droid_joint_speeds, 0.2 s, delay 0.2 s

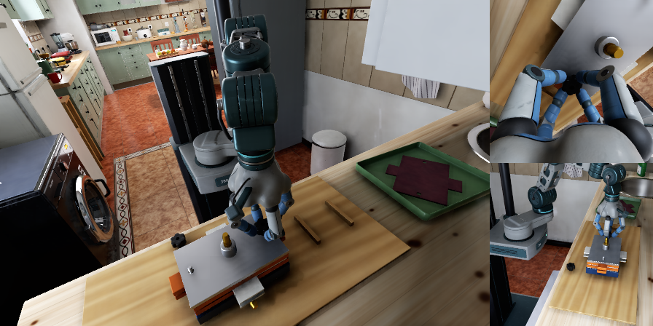R joints -58 86 21 84 0 76 158, 515 -47 106, 0 0 -100, -100 8 0, 31, tips 0 -25 157, 24 0 158, 0 25 158, -21 0 157. Torso joints 585. Base. Camera 798 -184 484, -76 31 -58, 45 89 -11

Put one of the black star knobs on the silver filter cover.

[-0.07, 0.06, 0.04, -0.09, 0.01, 0.05, -1.99, 0.71, 0.000, -0.016, 0.001, 0.021, 0.000, -0.004, 0.000, 0.016, -0.003, -0.042, 0.000, -0.003, -0.008, 0.000, 0.000, 0.00]
